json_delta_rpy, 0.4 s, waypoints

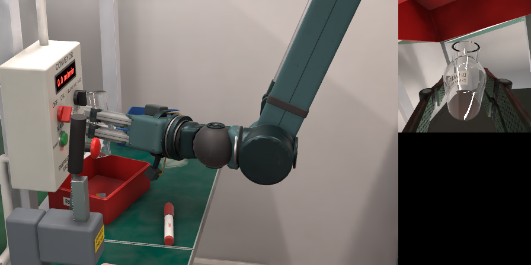R 978 -139 152, 93 -38 -3, 37 88 29, 68. Camera 546 1119 676, 14 -91 -39, -99 -16 1

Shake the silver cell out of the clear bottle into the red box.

{"arm": {"position": {"x": -13.1, "y": 18.4, "z": -14.7}, "rotation": {"roll": -0.4, "pitch": -0.4, "yaw": 0.2}, "grip": 0.35}}
